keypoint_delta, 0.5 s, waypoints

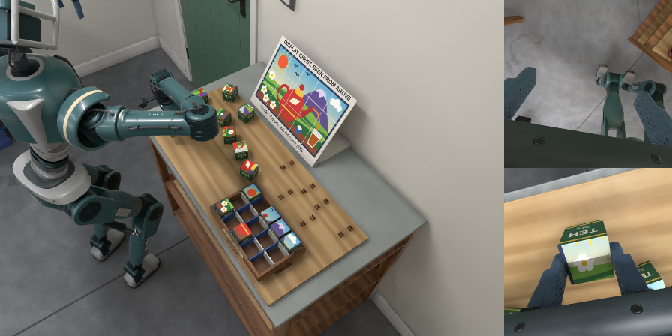R -293 1103 1009, 1 100 1, -55 0 83, 47. L -708 907 1423, 0 100 0, 81 0 -59, 110. Base. Camera 2011, 0 81 59, 100 0 0

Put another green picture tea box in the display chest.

R560452420456500491563499500 L500500500 B500500500
